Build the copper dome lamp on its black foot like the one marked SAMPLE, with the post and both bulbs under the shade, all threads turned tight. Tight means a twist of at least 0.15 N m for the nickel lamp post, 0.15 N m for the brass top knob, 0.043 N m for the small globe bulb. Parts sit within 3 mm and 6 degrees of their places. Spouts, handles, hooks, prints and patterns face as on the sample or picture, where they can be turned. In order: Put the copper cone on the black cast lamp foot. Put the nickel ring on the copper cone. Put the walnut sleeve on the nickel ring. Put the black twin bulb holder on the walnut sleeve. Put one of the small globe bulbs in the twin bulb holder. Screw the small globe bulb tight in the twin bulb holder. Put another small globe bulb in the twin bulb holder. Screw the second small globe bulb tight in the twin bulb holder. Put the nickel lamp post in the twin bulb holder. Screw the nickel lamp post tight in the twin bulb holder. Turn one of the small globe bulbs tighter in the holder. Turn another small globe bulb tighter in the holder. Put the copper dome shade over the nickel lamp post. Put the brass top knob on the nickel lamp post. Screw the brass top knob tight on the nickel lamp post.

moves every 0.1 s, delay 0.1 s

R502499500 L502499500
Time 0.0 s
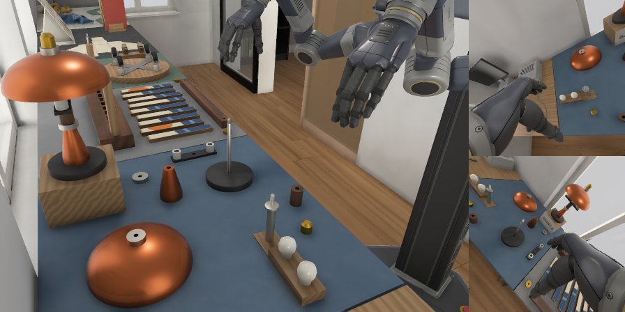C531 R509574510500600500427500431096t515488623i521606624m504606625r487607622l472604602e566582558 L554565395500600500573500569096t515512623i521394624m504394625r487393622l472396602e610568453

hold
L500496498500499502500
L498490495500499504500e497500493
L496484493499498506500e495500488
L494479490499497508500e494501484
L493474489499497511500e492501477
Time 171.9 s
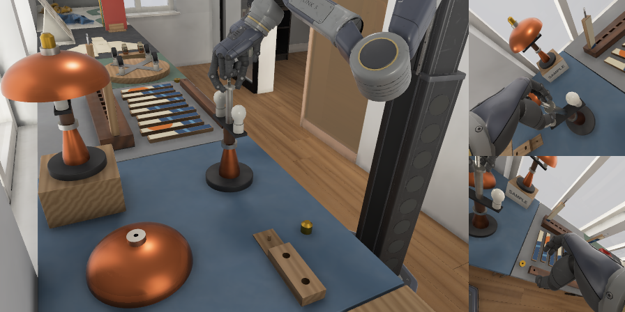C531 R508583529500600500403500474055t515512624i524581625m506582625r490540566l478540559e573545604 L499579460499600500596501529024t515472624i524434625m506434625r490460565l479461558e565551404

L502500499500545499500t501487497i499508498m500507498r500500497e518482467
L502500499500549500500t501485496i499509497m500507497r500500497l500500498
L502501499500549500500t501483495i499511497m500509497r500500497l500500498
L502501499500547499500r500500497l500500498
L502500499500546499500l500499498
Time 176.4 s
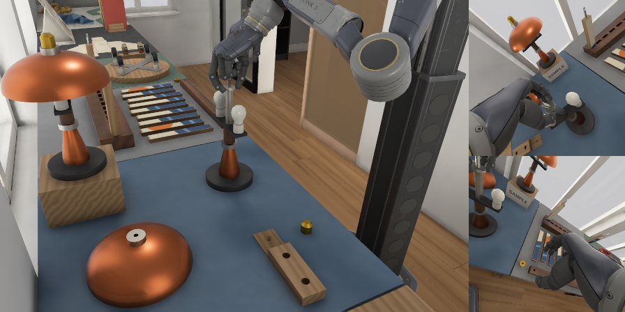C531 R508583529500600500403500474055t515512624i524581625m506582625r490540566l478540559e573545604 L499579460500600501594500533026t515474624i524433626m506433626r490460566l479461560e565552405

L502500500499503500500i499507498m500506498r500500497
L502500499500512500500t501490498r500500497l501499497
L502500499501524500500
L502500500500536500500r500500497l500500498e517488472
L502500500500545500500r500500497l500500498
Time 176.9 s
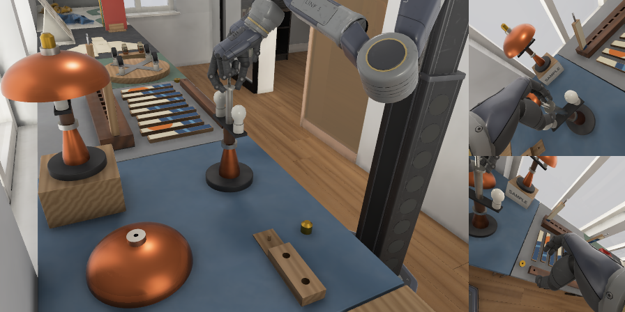C531 R508583529500600500403500474055t515512624i524581625m506582625r490540566l478540559e573545604 L499579460500600500599500516023t516473624i524434625m506435625r490460561l480460555e568551401

L502500499500549500500
L502500499500549500500
L502500499500547500500r499499498l500499499
L502500499501546500500
L502500499501545500500
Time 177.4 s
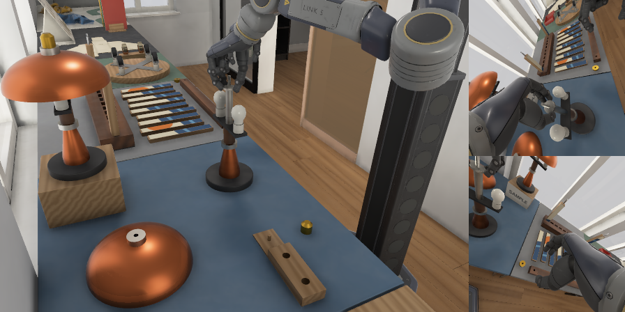C531 R508583529500600500403500474055t515512624i524581625m506582625r490540566l478540559e573545604 L499579460500600499576500435023t516472624i524434625m506434625r490460558l479460553e572538387

L501500499500547500500r500499499l500499499
L501500499500549500500
L502500499500550499500
L502500499500552499500r500498499e459483525
L501500499500552500500
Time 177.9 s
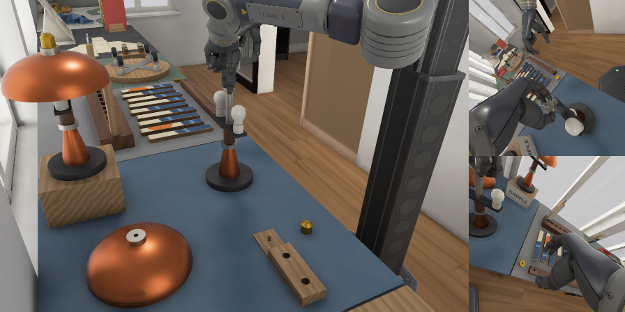C531 R508583529500600500403500474055t515512624i524581625m506582625r490540566l478540559e573545604 L499579460499600500498500400023t516472624i524434625m506434625r490458556l478459551e558531391

L501500499500550500500
L502500499499544500500
L502499499499535500500t500493498i499506499m500504499e475485528
L502500499500520500500t500497500i500502500m500501500
L502500498500506500500t499500500i500499500m500499500
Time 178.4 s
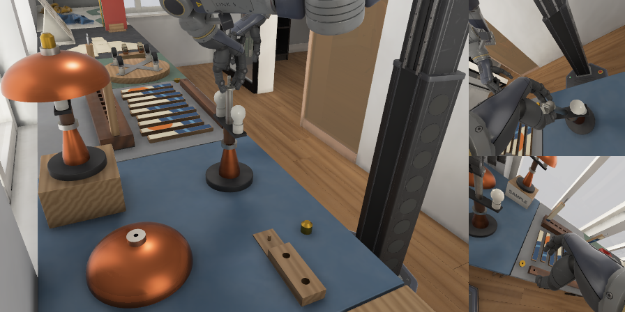C531 R508583529500600500403500474055t515512624i524581625m506582625r490540566l478540559e573545604 L498579460500600500424500435023t517473624i524434625m506435625r490457556l478459551e540523407

L502500498500498500500t498502500i500498500m500497500
L501500499500493500500t499503500i500496500m500497500
L501500500500480500500t500504500i500495500m500496500
L501499500500467500500t499504500i500496500m500495500r500502504l500500503e521510475
L502499499500461501500i500497500l500501503
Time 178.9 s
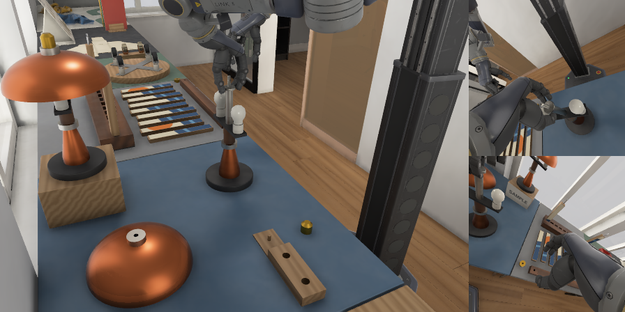C531 R508583529500600500403500474055t515512624i524581625m506582625r490540566l478540559e573545604 L499580460500600500430500429031t516476624i524430625m506430625r490457556l478459551e542524405

L503499499501463501500t499502500r500502507l501502506
L502498499501476500500r500500504
L501499500500489500500r500500504l500500503
Ll500500502
Lr500500502
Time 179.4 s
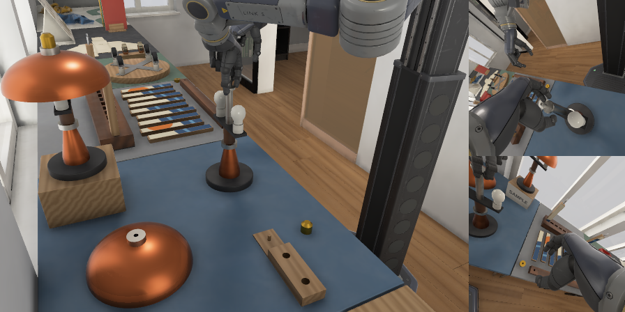C531 R509583529500600500403500474055t515512624i524581625m506582625r490540566l478540559e573545604 L499579459500600500475500403037t515479624i524427626m506427625r490459563l479460558e553529395

hold
Lr500501501l500500501
Lr500501501
hold
Lt500496500i500505500m500504500
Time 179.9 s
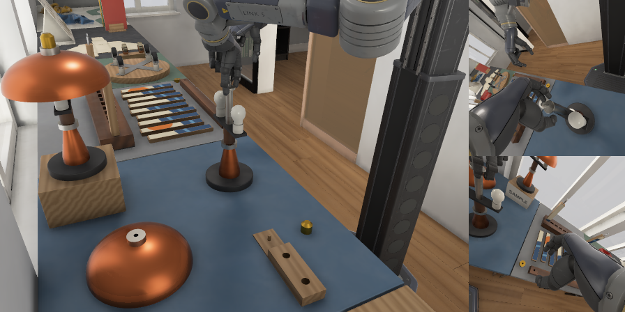C531 R508583529500600500403500474055t515512624i524581625m506582625r490540566l478540559e573545604 L499579460500600500475500403037t515479624i524427626m506427625r490460566l478461559e553529395

L501500500501500500500t500495500m500505500
Lt500495500i500506500m500505500
Lt500496500i500506500m500505500
Lt500496500i500506500m500505500
Lt500499500i499501500m500501500
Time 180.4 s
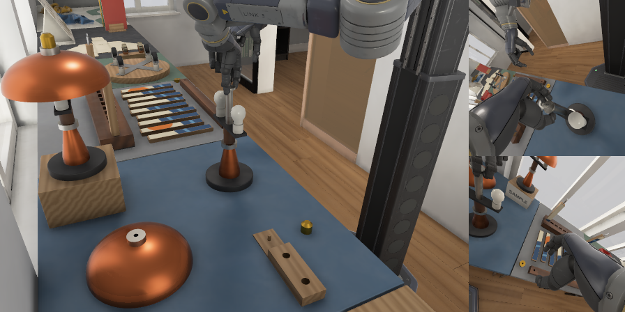C531 R508583529500600500403500474055t515512624i524581625m506582625r490540566l478540559e573545604 L499579460500600501475501403026t515474624i524433626m506432626r490460566l478461560e553530395

Lt501489497i499506498m500505498r500500499l501500499
Lt502476492i498512496m500511495r500500497l501500497
L501499499500501500500t503468487i498517494m500515493
L501499499500502500500t503470488r500500497l501500497e496495501
L501499500500503500500t503470488i497517494m499516493r500500497
L501499500500505500500r500500497l500500498
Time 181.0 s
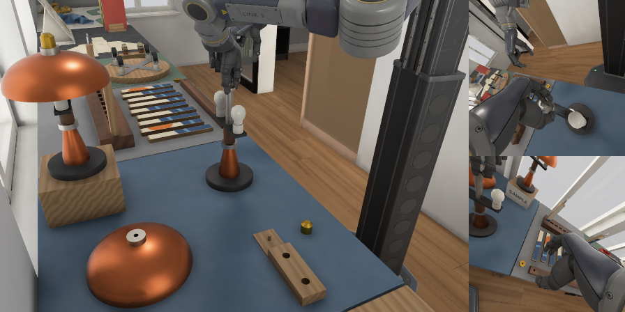C531 R508583529500600500403500474055t515512624i524581625m506582625r490540566l478540559e573545604 L499580460500600501474501404021t516471624i525435625m506434625r490460563l479460556e553529395

L501500500500507500500r500500497l500500498
L501500500500509500500
L501501500500510500500t501470488m500515494r500499497l500499498
L501501500500511500500
L501500500500512500500
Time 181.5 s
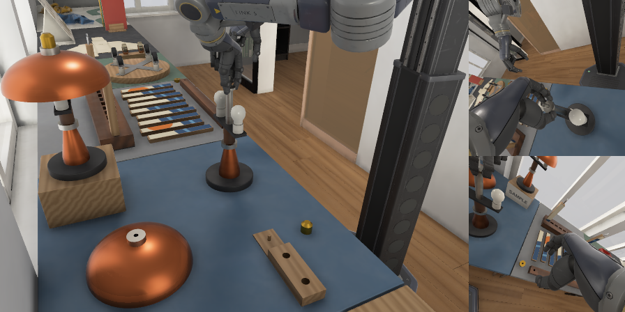C531 R508583529500600500403500474055t515512624i524581625m506582625r490540566l478540559e573545604 L499580460500600501461501408021t518471624i524435625m505435625r491460559l479460553e550527397

L501500500500512500500t498470488i497518494r499499499l500499498
L501501500500512500500
L501500500500512501500
L501500500500512501500t495470488m501513495r500498499
L501500500500512500500e490493509
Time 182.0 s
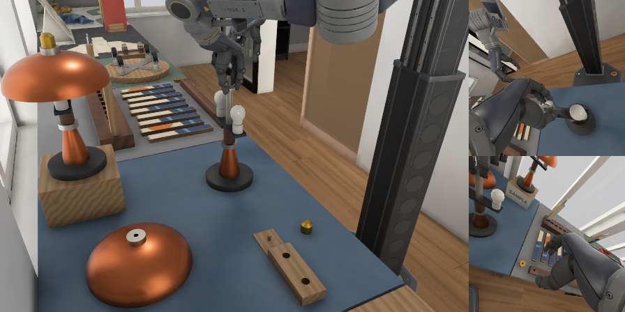C531 R508583529500600500403500474055t515512624i524581625m506582625r490540566l478540559e573545604 L498580460500600501442501419020t520471624i525435625m504436625r490459557l478459551e545526402

L501500500500511500500
L501500500500507500500
Lt494470488
hold
hold
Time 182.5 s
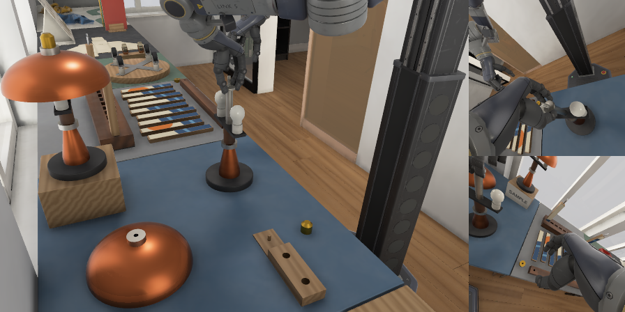C531 R508583529500600500403500474055t515512624i524581625m506582625r490540566l478540559e573546604 L498580460500600501431501428020t520471624i525435626m505436625r490457556l478459551e542524405

Lt496484495i498509497m501507497
L501500500500500500500t501500500i500500501m500501500
L502499499500498500500t500501500i500499500m500499500
L502499499500495500500t499502500i500498500m500497500
L502499499500485500500t499503500i500497499m500496500
L502499499500475500500t498507500i500493500m500493500r500501502l500501501
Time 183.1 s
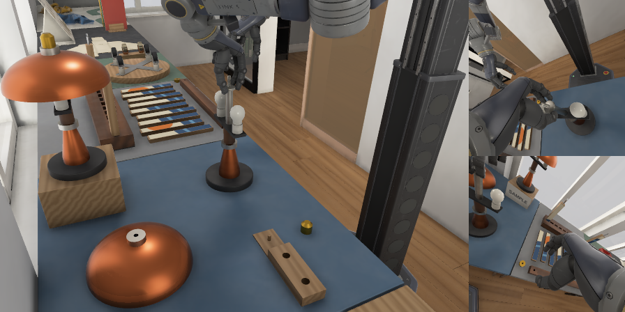C531 R508583529500600500403500474055t515512624i524581625m506582625r490540566l478540559e573546604 L498579460500600501436501423026t521474624i525433626m505433625r490457556l478459551e543524404

L502499498500471500500t496506500i499494500m501494500r500503503l500502505e521508479
L502499499500472500500t495495500i499506500m502505500r500502510l501502509
L502499500500481500500t496494500i499507500m501505500
L501499501500491500500i500507500m500505500
L500500500t500495500i500502499m500500499l500500501
